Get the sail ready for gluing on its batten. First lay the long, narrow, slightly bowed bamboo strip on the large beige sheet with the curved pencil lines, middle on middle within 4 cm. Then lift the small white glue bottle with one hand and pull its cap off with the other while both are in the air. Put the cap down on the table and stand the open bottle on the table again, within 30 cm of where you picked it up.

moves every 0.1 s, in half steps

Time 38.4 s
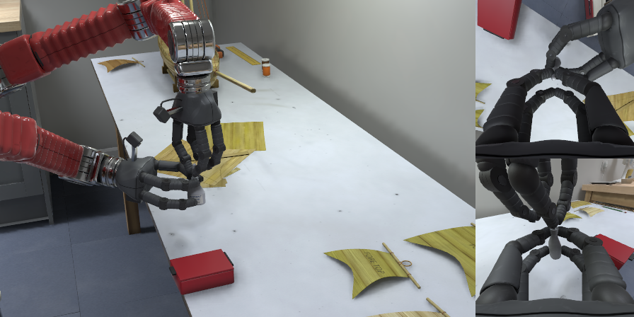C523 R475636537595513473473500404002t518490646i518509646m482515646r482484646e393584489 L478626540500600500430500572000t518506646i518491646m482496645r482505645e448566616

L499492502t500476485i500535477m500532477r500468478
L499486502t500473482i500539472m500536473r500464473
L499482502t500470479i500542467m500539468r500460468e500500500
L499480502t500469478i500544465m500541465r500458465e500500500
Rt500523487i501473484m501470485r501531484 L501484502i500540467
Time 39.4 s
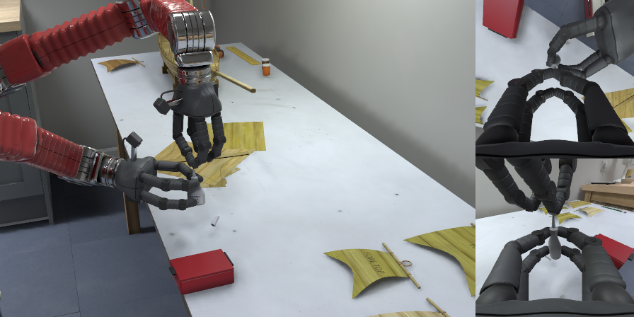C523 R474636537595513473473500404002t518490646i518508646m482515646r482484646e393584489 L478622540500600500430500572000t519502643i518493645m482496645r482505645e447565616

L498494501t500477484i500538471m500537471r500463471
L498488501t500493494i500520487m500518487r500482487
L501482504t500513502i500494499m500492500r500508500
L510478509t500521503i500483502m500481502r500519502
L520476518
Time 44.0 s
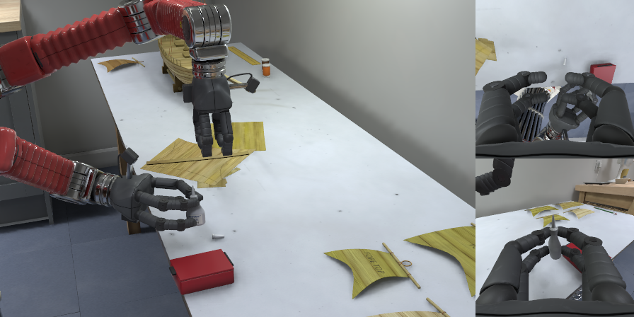C523 R476636518595513473473500404002t518490646i518508646m482515646r482484646e389581474 L485620541500600500521500402022t518520630i518483629m482483630r482517629e448568615

Lt500499499i500502499m500502499r500498499
Lt500500501i500497501m500497501r500503501
R498496499 L498498501
R498494499 L498502501
Re501500498 L499508502e502508501
L500516500e502510499
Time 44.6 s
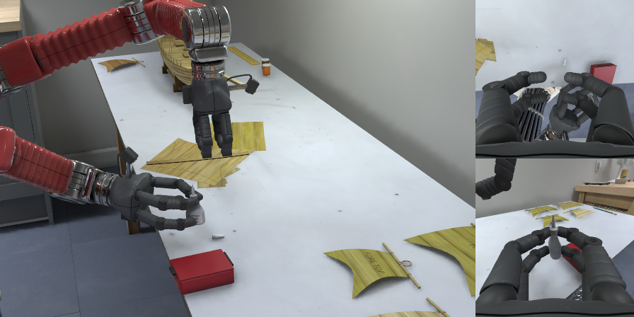C523 R475636517595513473473500404002t518490646i518508646m482515646r482484646e389581474 L485621541500600500521500402024t518520631i518481630m482480630r482520630e448569615

R499496502e500508492 L500522500e499508502
Re501510490 L498522499e499508502
Re501512488 L498528501e502514501
Re501514488 L500534500e502516501
Re501514488 L500536500e502516501
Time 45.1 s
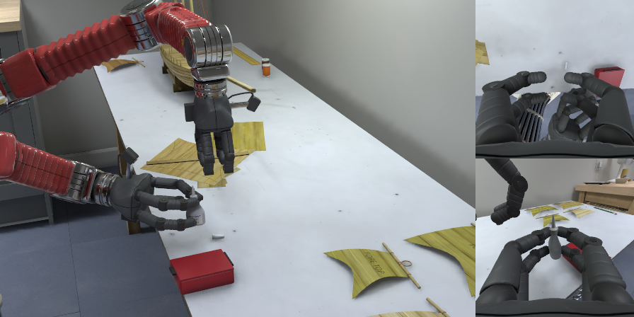C523 R476636518595513473473500404002t518490646i518508646m482515646r482484646e389584471 L485630541500600500521500402024t518520631i518480630m482480630r482520630e449572615

Re501514488 L498536501e500514500
Re502518486 L498538501499498502500e502518501
Re501516488 L498536499e500516500
R498494499e501516488 L498534501500500500500e501518498
Re502520486 L498534501e502524501
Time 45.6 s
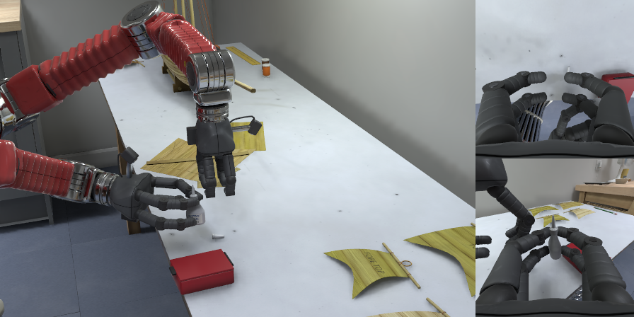C523 R475636518595513473473500404002t518490646i518508646m482515646r482484646e390588468 L485641541499600500521500402024t518520631i518480630m482480630r482520630e449577615

Re502522486 L499532502e504526501
R500496500e503518488 L498524501e502520501
Re502516492 L498520501e502516501
R498498501e502514494 L498516501e500512500
Re501510496 L498512501e500508500
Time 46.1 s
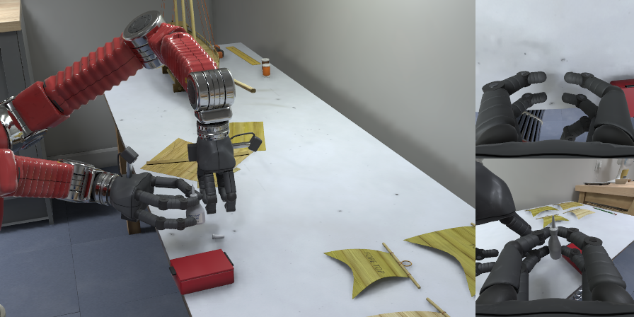C523 R475636518595513473473500404002t518490646i518508646m482515646r482484646e390593465 L485649541499600500521500402024t518520631i518480630m482480630r482520630e449582615

R500500500 L498506499
L498498499499500498500
L498498501
hold
hold
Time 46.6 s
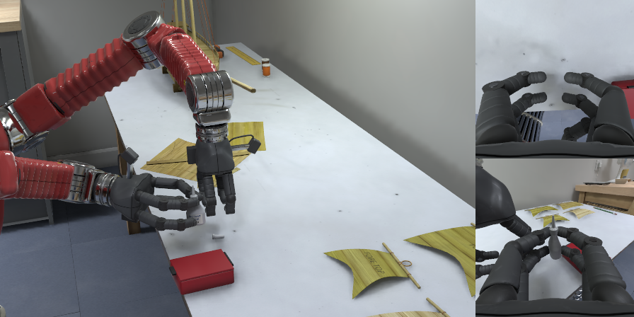C523 R476636517595513473473500404002t518490646i518508646m482515646r482484646e391593465 L485650541500600499521499402024t518520631i518480630m482480630r482520630e449582616

R498498501
L500498500
L501500496
L503504490e509516490
L507510483e520538487
L513518477502502501500e530560481
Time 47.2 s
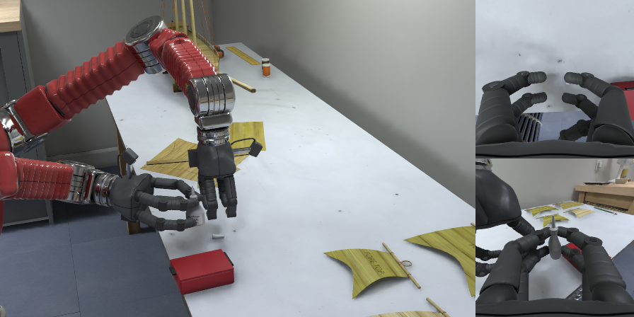C523 R475636518595513473473500404002t518490646i518508646m482515646r482484646e391594465 L486651539500600499521499402024t518520631i518480630m482480630r482520630e451586614

L513520475e531566477
L511522474e532580480
L509524482e523572485
L507526489500500500500e515552490
L501518496e510534494
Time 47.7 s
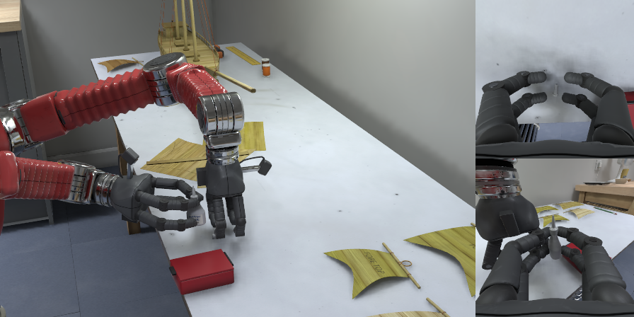C523 R476636518595513473473500404002t518490646i518508646m482515646r482484646e390593465 L489658533500600500520500402024t518520631i518480630m482480630r482520630e458603609

L499518498
L500514500
R498492501t501523488i499473485m499470485r499532483 L496502501
L496500501
hold
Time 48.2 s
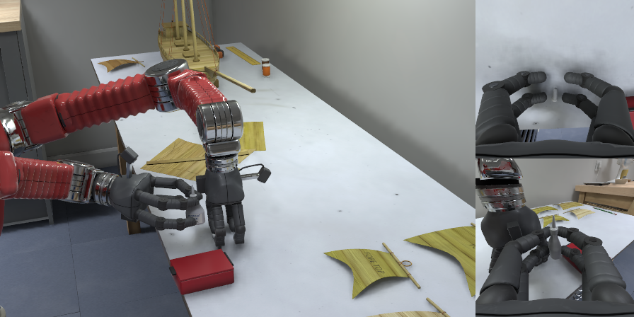C523 R475636518595513473473500404002t519490646i518508646m482515646r482484646e391594465 L489661533500600500520500402024t518520630i518480630m482480630r482520630e459606609

hold
Lt500496500i500503500m500503500r500497500
Lt500494500i500504500m500505500r500496500
Li500504500r500496500
Li500504500m500504500r500496500
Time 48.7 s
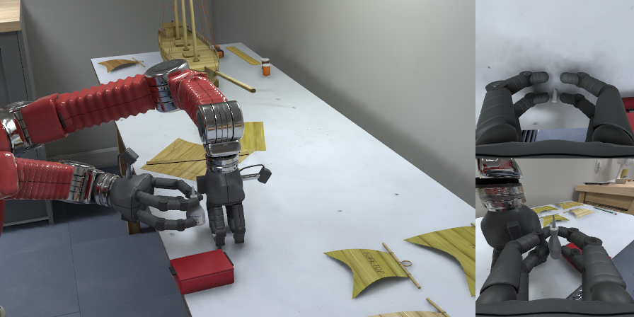C523 R475636518595513473473500404002t519490646i518508646m482515646r482484646e391594465 L489661533500600500520500402014t518514630i518484630m482485630r482516630e459606609

Lt500498501i500504501m500504501r500496501
Li500504501m500504501r500496501
Lt500497500i500505500m500505500r500495500
Lt500496500i500505500m500505500r500495500
Lt500496500i500505500m500505500r500495500
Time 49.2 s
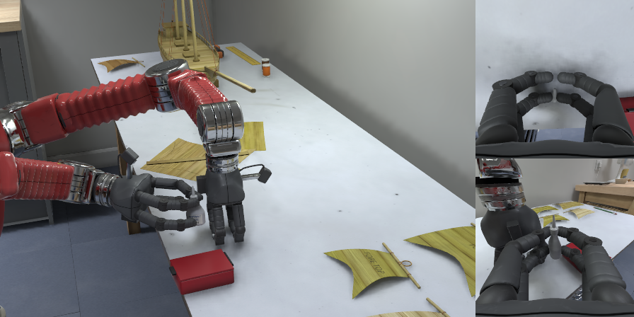C523 R475636518595513473473500404002t519490646i518508646m482515646r482485646e391594465 L489661533500600500520500402003t518510630i518491631m482490631r482510631e459606609

Lt500496500i500505500m500499500r500501500
Lt500496500i500505500m500499500r500501500
Lt500496500
Lt500500499i500502499m500504499r500496499
Lt500499498i500505497m500507497r500493497
hold
Li500504497
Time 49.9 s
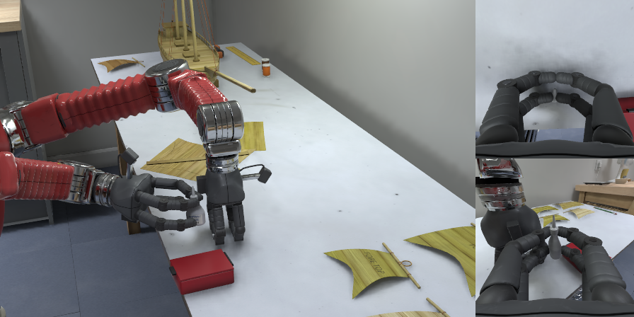C523 R475636518595513473473500404002t519490646i518508646m482515646r482485646e391594465 L489661533500600500520500402000t518508630i518495630m482491630r482510630e459606609

Ri500472484
L499496502
L499492504
L502484509
L508474517
L513468526502500494500
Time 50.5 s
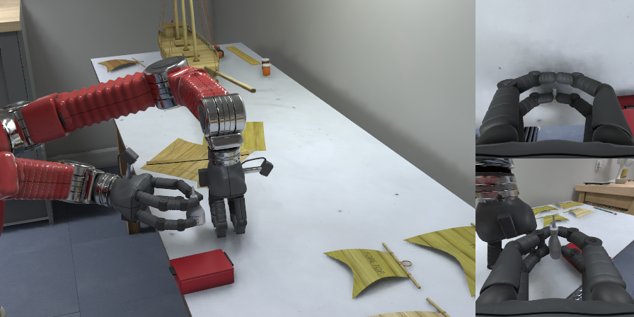C523 R475636518595513473473500404002t519490646i518508646m482515646r482484646e391594465 L490658536500600500520500402000t518508630i518495630m482491630r482509630e459605611

L521470537504500486500
L523474544507500475500
L524478550508498463500e492484543
L515482550511498453500t500499499i500501499m500503498r500497498e489484549
L509484550513498444500e488484544
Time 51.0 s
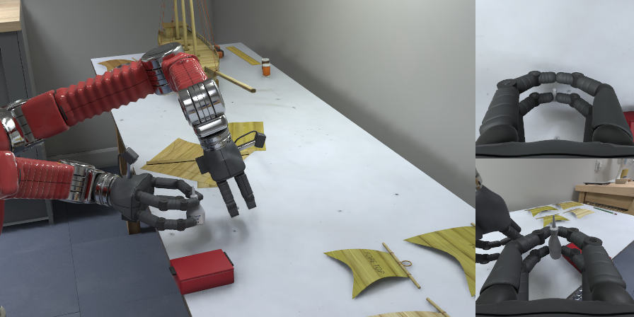C523 R475636518595513473473500404002t519490646i518508646m482515646r482484646e391594465 L497652549532594508522501402000t518508630i518495630m482491630r482510630e456599621

L506486547516498442500
L505488549514498440500i500502499r500497499
L507486552514498440500t500499500
L509488552514498440500m500503499e495504526
L515494550514498442500
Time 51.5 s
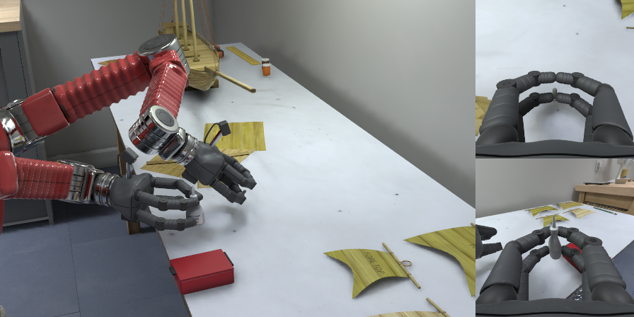C523 R475636518595513473473500404002t519490646i518508646m482515646r482484646e391594465 L500649562577561520524502403000t518508630i518494630m482491630r482510631e453597631

L520498549514498442500
L525498546513498444500
L527504538509498451500e504506493
R498500501 L523512531509500459500e505502489
R498508499 L515518521506500471500
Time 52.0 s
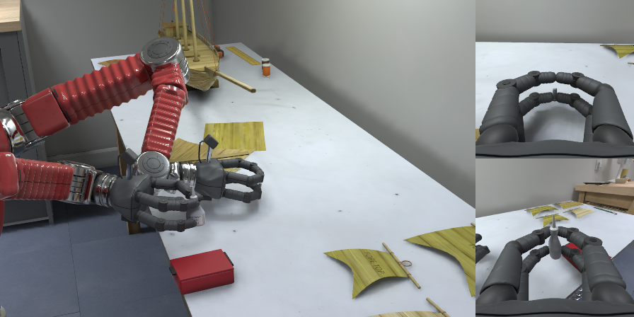C523 R475637518595513473473500404002t519490646i518508646m482515646r482484646e391594465 L507650573595519525525500403000t518508630i518494630m482491631r482510631e454599631

R499518502 L509520513502500484500
R499532502 L505520505502500494500
R498540501 L499512502
R498544499 L498506499
R498540499
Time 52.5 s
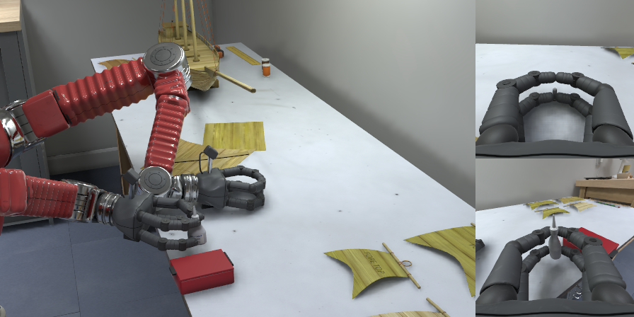C523 R475647518595513473473500404002t519490646i518508646m482515646r482484646e393600466 L508654574596514525526500403000t518508630i518494630m482491631r482510631e455602629

R500534500 L499502502
R500524500
R498514501
R498504501
hold
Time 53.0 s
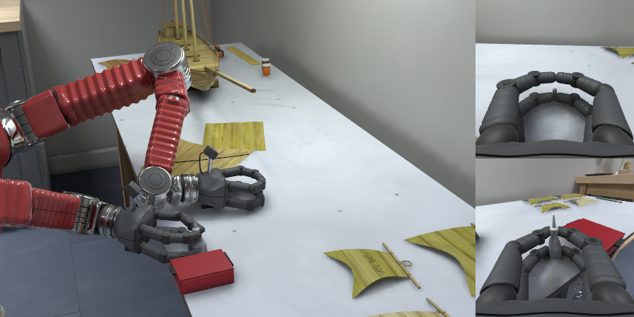C523 R475653518595513473473500404002t519490646i518508646m482515646r482484646e395604467 L508654574596514525526500403000t518508630i518494630m482491631r482510630e455602629

hold
Rt500512495i500485493m500484494r500517493 Lt500501500i500500499m500502499r500499499
Rt500499500i500499500m500499500r500501500 Lt500507501i500493501m500495500r500505500
Ri500501500m500501500r500499500 Lt500513501i500486501m500489500r500511500
Lt500514502i500484501m500487501r500513501
Rt500500499i500500499r500500499 Lt500509500m500487500
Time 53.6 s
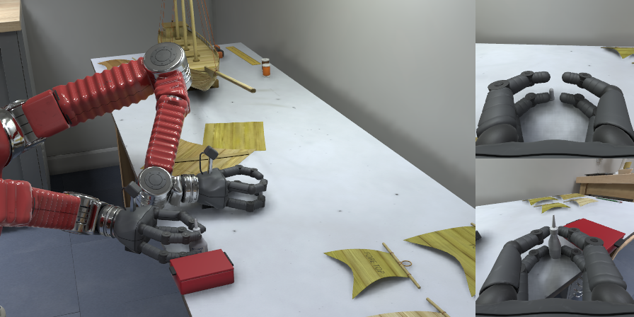C523 R475653518595513473473500404007t519488646i518511647m482517646r482482647e395604467 L508654574596514525526500403021t518520632i518483631m482483630r482518631e455602629

Ri500500499m500501500 Lm500490500
Rt500495500i500505500m500504500r500496500 Lt500500499m500493500
Rt500489500i500513500m500510500r500491500 Lm500495501
Rt500487500i500516500m500512500r500489500
Rt500488500i500515500m500512500r500489500 Lm500499501
